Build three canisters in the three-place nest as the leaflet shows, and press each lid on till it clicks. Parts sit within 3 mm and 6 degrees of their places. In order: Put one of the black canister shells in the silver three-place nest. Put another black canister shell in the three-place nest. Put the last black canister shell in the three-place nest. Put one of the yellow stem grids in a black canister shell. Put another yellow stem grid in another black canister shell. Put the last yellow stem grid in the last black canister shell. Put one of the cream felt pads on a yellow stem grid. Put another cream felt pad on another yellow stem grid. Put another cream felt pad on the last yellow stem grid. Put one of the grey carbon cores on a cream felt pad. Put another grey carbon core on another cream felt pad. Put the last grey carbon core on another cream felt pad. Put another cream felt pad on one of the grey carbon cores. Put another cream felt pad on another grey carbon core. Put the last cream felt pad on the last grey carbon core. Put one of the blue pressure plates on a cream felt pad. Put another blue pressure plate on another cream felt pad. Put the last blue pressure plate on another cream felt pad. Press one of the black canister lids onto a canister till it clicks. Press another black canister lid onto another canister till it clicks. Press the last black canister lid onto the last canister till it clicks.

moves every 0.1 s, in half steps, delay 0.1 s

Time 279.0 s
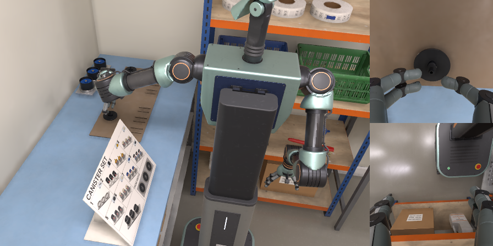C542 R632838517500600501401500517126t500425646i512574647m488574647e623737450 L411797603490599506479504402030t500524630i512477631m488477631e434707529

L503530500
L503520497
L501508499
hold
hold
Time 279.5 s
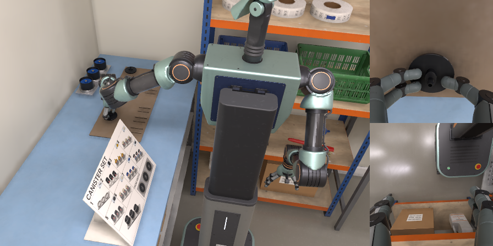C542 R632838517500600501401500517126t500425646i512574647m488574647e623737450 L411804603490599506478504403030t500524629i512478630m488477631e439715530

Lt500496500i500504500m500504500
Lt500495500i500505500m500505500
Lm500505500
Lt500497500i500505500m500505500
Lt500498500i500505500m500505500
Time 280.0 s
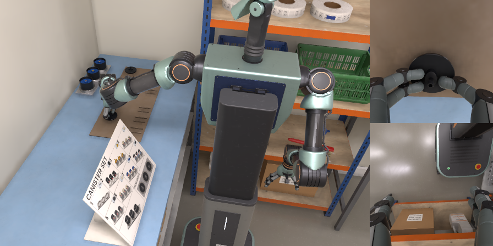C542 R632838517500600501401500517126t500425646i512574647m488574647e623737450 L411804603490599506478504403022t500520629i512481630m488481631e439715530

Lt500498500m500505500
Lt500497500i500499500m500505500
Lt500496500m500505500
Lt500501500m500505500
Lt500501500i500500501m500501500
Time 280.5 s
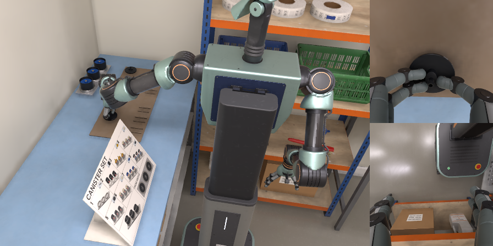C542 R632838517500600501401500517126t500425646i512574647m488574647e623737450 L411804603490599506478504403014t500516630i512483630m488488631e439715530

Lt500499499i500502500m500501499
Lm500501498
Lt500497498
Lt500497499
Li500502500m500502500
Li500502499
Lt500497499i500503499m500502499
Lm500503499
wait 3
L500500500t500497499
hold
hold
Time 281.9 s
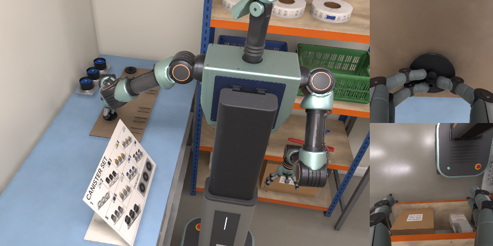C542 R632838517500600501401500517126t500425646i512574647m488574647e623737450 L411805603490599506478504403012t500516629i512485630m488490631e439715530

hold
L501484501
L499466504
L491448511t500496498i500503499
L484436518
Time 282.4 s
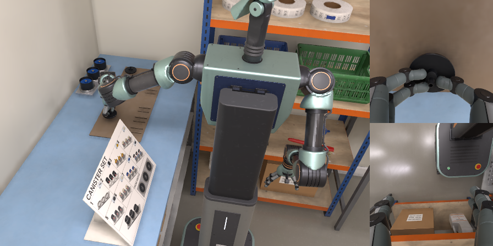C542 R632838517500600501401500517126t500425646i512574647m488574647e623737450 L410800604490599506478504403012t500516629i512485630m488489631e437712530

L474418528
L467412532500498500500
L460406530
L457404528
L454404522500498500500
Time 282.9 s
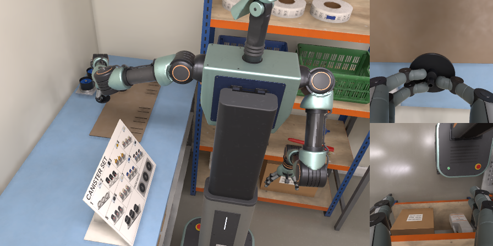C542 R632838517500600501401500517126t500425646i512574647m488574647e623737450 L401779611490599506479504402012t500515629i512485630m488489631e433701534

L452406516
L449404510
L449406505501498501500
L448406498
L446406491499498501500
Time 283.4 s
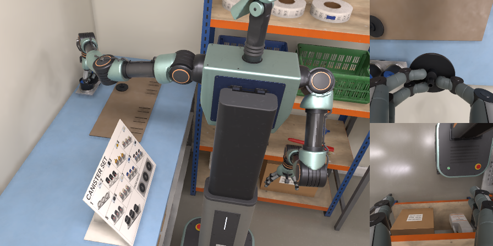C542 R632838517500600501401500517126t500425646i512574647m488574647e623737450 L388754615490599507481505402012t500515629i512485630m488489631e432693541

L445406483499498501500
L448412478
L452422474499498501500
L459432472
L474452475
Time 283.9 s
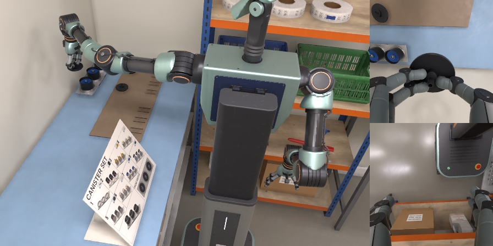C542 R632838517500600501401500517126t500425646i512574647m488574647e623737450 L373732610490599506482504402012t500515629i512485630m488489631e433687549

L481466480
L489480486501498501500
hold
hold
L504496499499500501500
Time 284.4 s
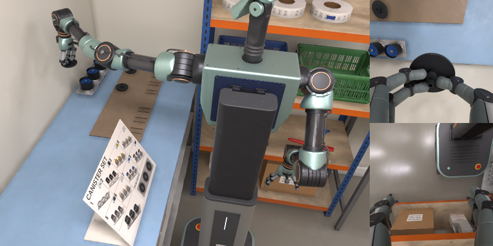C542 R632838517500600501401500517126t500425646i512574647m488574647e623737450 L369726607490599506483504402012t500515629i512485630m488489631e434683550

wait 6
L503496497
Lm500504498
hold
hold
B503501500
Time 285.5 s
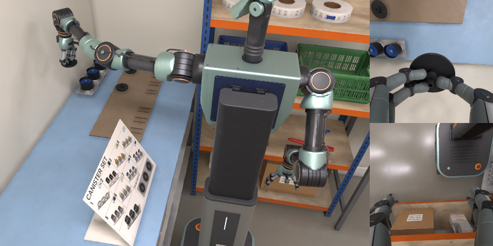C542 R632838517500600501401500517126t500425646i512574647m488574647e623737450 L370726607489599506483504402011t500515629i512485630m488490631e434683551

B512503500
B525505500
B538508500
B549510500
B556512500
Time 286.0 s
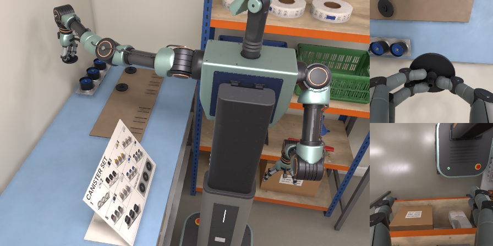C542 R632838528500600501401500517126t500425646i512574647m488574647e622737459 L369725617489599506483504402011t500515629i512485630m488490631e433683560

B561513500
B563513500
B560513500
B554512500
B547510499
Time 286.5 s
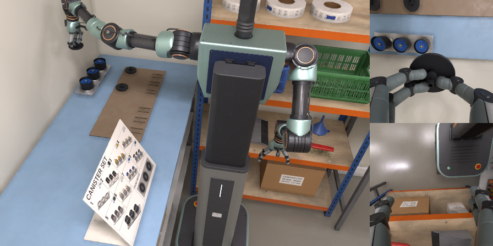C542 R630838562500600500401500517126t500425646i512574647m488574647e621737491 L368726652489599505483503402011t500515629i512485630m488490631e432683592

B536507499
B522505500
B509502500
hold
hold
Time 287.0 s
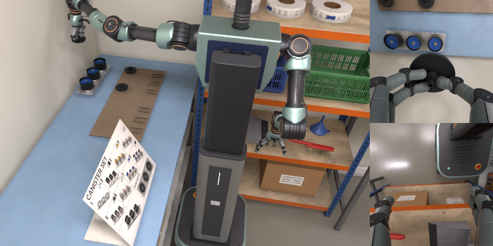C542 R630838576500600500401500517126t500425646i512574647m488574647e620737508 L367726667489599505483503402011t500515629i512485630m488490631e431683609

hold
hold
hold
hold
hold
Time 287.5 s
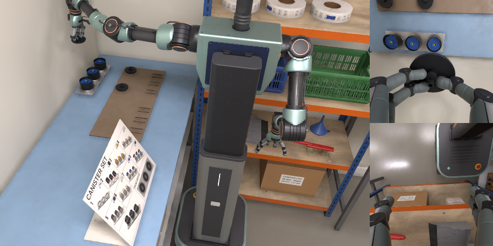C542 R630838575500600500401500517126t500425646i512574647m488574647e620737508 L367726665489599505483504402011t500515629i512485630m488490631e431683609

hold
hold
hold
L503508497
L501518496
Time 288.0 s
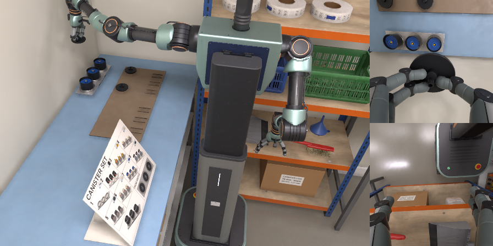C542 R630838575500600501401500517126t500425646i512574647m488574647e620737508 L367726665489599506483504402011t500515629i512485630m488490631e431683609

L500518494
L501512496
hold
L503498497
hold
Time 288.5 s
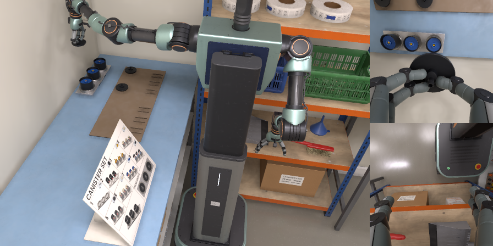C542 R630838575500600501401500517126t500425646i512574647m488574647e620737508 L367730665489599506483504402011t500515629i512485630m488490631e431684607

hold
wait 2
R501502499 L503500497
R501510499e499510501 L503506497e499510499
R501520499e499522499 L503518497e500522500
R500530500e499534499 L503528497e500534500
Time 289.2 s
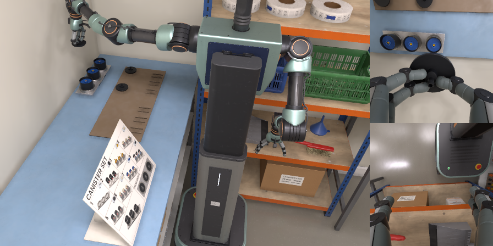C542 R630840575500600501401500517126t500425646i512574647m488574647e620738508 L367731665489599506483504402011t500515629i512485630m488490631e431685607

R500538500e499540501 L503538497e500540500
R501548499e499544504 L503546497e500544497
R501552499e499546504 L503550497e500546497
R501550499e500546503 L503546497e500544500
R501544499e499544501 L503540497e500542500
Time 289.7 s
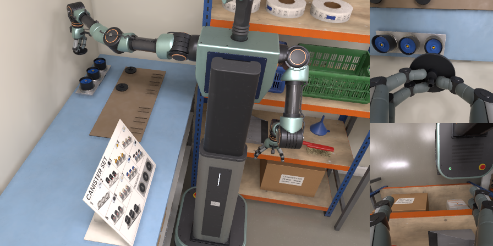C542 R630851575500600501401500517126t500425646i512574647m488574647e620749509 L367744665489599506483504402011t500515629i512485630m488490631e431696607

R501544499e500544500 L503540497e500544500
R501542499e500542500 L503538497e500542500
R501540499e499542499 L504538499e501542501
R501540499e500542500 L503538497e501542501
R501540499e499542499 L503538497e501542501
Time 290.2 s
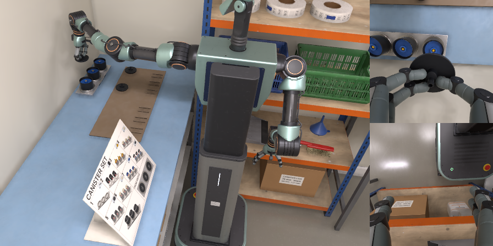C542 R630863575500600501401500517126t500425646i512574647m488574647e620760509 L367755665489599506483504402011t500515629i512485630m488490631e431707607

R501542499e500542500 L503538497e500542500
R501542499e500542500 L501538499e500542500
R501544499e500542500 L501540499e501544501
R501540499e499542499 L504540499e501542501
R501540499e499542499 L503538497e500542500
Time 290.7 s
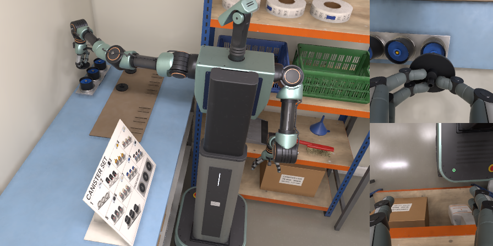C542 R630874575500600501401500517126t500425646i512574647m488574647e620772509 L367766665489599506483504402011t500515629i512485630m488490631e431718607

R501542499e500544500 L503540497e500544500
R501544499e500544500 L503540497e500544500
R501542499e499544501 L503540497e500544500
R500540500e499542499 L501536499e501542501
R500532500e499540496 L501530499e500540503
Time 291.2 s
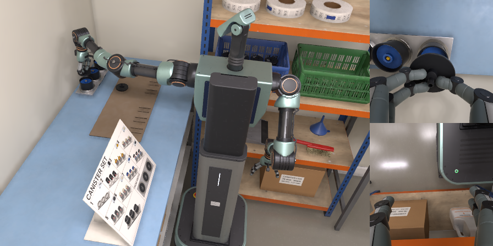C542 R630886575500600501401500517126t500425646i512574647m488574647e620783509 L367778665489599506483504402011t500515629i512485630m488490631e431730607

R501524499e500532494 L503522497e500532503
R501512499e500518497 L503510497e501518501
hold
hold
Lt500497499i500504498m500503498
hold
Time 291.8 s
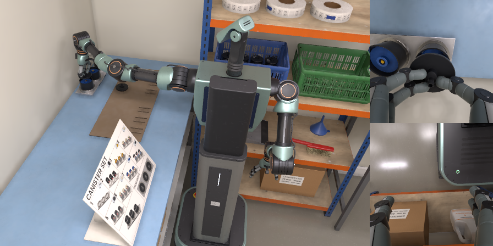C542 R630890575500600500401500517126t500425646i512574647m488574647e620789508 L367782665489599506483504402011t500515629i512485630m488490631e431736607

hold
L501504499500496500500
L503514497500490500500
L503524497500488500500
L500528497
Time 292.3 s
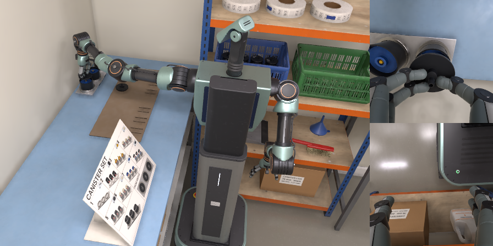C542 R630890575500600501401500517126t500425646i512574647m488574647e620789508 L367784665489599505486504401011t500516630i512485630m488490630e431737607

L500524497
L501516499
L503508497
hold
hold
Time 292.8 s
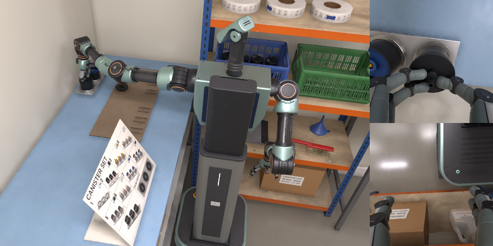C542 R630890575500600501401500517126t500425646i512574647m488574647e620789508 L367789664489599505489504401011t500516629i512485630m488490630e431739607

hold
L501508499
L501518499
L501526499
L503534500
L501540501
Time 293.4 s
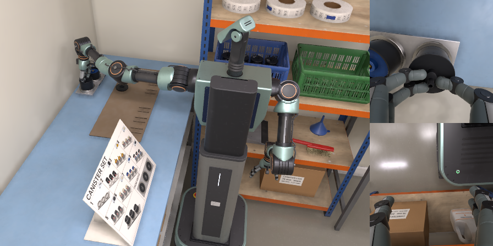C542 R630890575500600501401500517126t500425646i512574647m488574647e620789508 L367790664488599505489504401011t500515628i512485629m488489630e431739607

L501544501
L503544503
hold
hold
L503528503
L503512503
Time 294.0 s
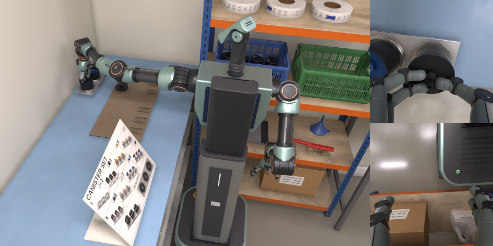C542 R630890575499600501401499517126t500425646i512574647m488574647e620790508 L367790664488599506489505401011t500514626i512484627m488488630e431739607

L501500501
L501490501
L503486500
L503484500t500496499i500503500m500503499
hold
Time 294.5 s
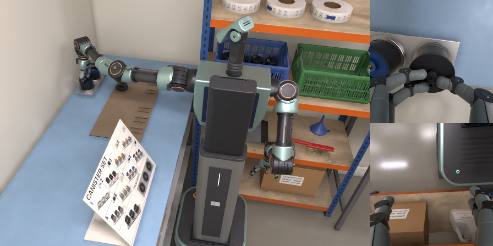C542 R630890575500600500401500517126t500425646i512574647m488574647e620790508 L367789664490599505489503401011t500515629i512485630m488490630e431739607

hold
hold
L501500499
L501504499
L503504497
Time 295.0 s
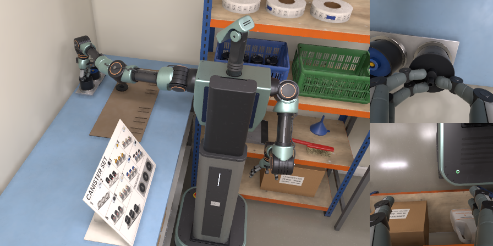C542 R630890575500600501401500517126t500425646i512574647m488574647e620789508 L367788665489599505489503401011t500515629i512484631m488489631e431738607

L503500497t500497498m500502499
Lt500499500i500501500m500501500
Lt500501500i500499500m500499500
Lt500502500i500498500m500498500
Lt500503500i500496500m500496500
Lt500504500i500495500m500495500
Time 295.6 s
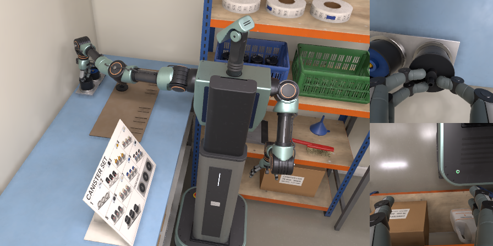C542 R630890575500600501401500517126t500425646i512574647m488574647e620789508 L367789664489599505489504401014t500517630i512483631m488488631e431739607

Lt500506500i500493500m500490500
Li500495500m500492500
Lm500495499
hold
hold
hold
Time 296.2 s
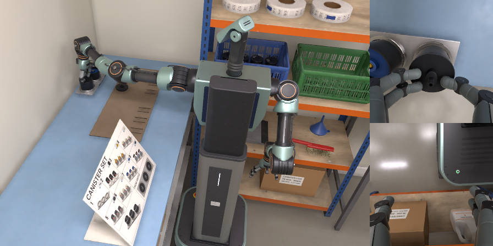C542 R630890575500600501401500517126t500425646i512574647m488574647e620789508 L367789664489599505489504401028t500523630i512477631m488479630e431739607

L501484499
L504470499t500501500i500498500m500498500
L518462505i500501500
L535466510t500501500i500501500
L560480522500502500500
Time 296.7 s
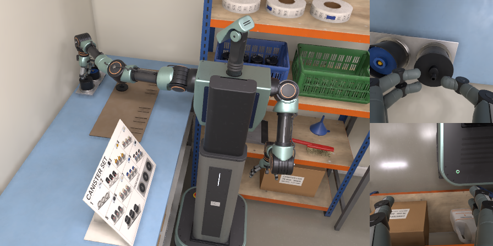C542 R630890575500600501401500517126t500425646i512574647m488574647e620790508 L368785665489599505489504401030t500523630i512476631m488478630e430737606

L582496532500504497500
L596508538499504496500
L598512538
L596514538501502499500
L596514538503502500500
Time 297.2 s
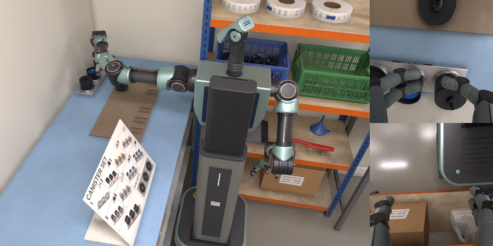C542 R630890575500600500401500517126t500425646i512574647m488574647e620790508 L391784675490599504487503401030t500524630i512477630m488477630e428735600

L594514537503502500500
L591514537
L583512534500502500500
L569512528500502500500
L553508521
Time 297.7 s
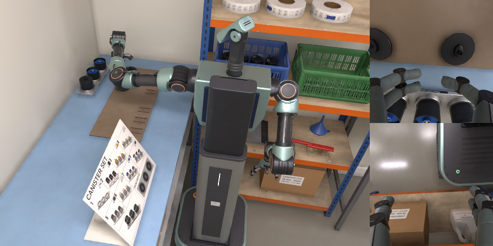C542 R630890575500600500401500517126t500425646i512574647m488574647e620790508 L414789685489599505485504401030t500524630i512477630m488477630e432747604

L538506513
L523502506500502500500
hold
hold
hold
B496500500
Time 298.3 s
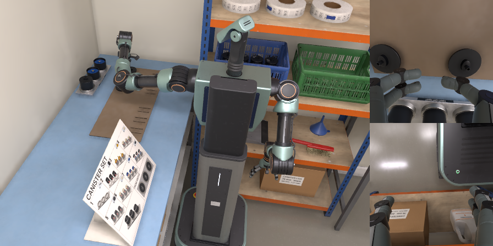C542 R630890575500600500401500517126t500425646i512574647m488574647e620789508 L421790688489599505484504401030t500524630i512477630m488477630e436753609

B483500500
B467500500
L499492487503500500500 B457500501
B459500501
B469500501
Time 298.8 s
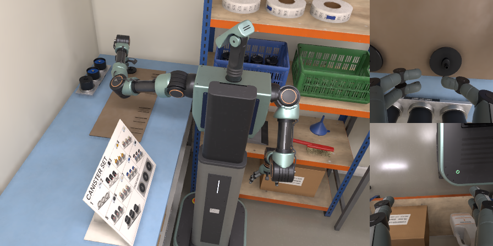C542 R628890564500600500401500517126t500425646i512574647m488574647e618789497 L419790677489599505484504401030t500524630i512477630m488477630e433752596

hold
hold
hold
hold
hold
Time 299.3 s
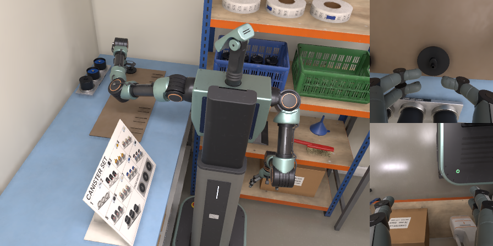C542 R627890557500600500401500517126t500425646i512574647m488574647e617790489 L418791670489599506484504401030t500524630i512477630m488477630e432753589

L500492492
hold
hold
hold
hold
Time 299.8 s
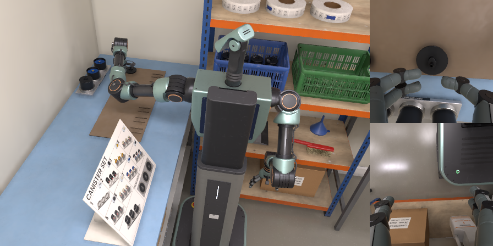C542 R627890556500600500401500517126t500425646i512574647m488574647e617789489 L417790669489599506484504401030t500524630i512477630m488477630e432753589

L501498496
L501506499
L501516499
L501518499
L501512499
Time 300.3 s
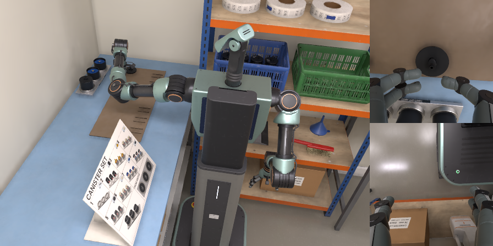C542 R627890556500600500401500517126t500425646i512574647m488574647e617790489 L417793669489599506484504401030t500524630i512477630m488477630e433754589

hold
hold
hold
L501512499
L501528499
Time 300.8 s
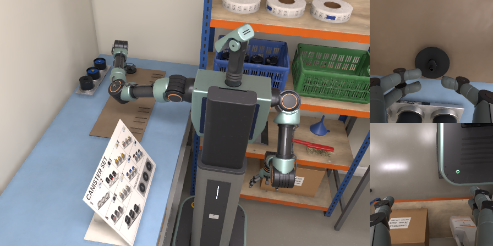C542 R627890556500600501401500517126t500425646i512574647m488574647e617790489 L417794669489599506484504401030t500524630i512477630m488477630e433754589

L504538499
L501538499
L501530499
L501520499
hold
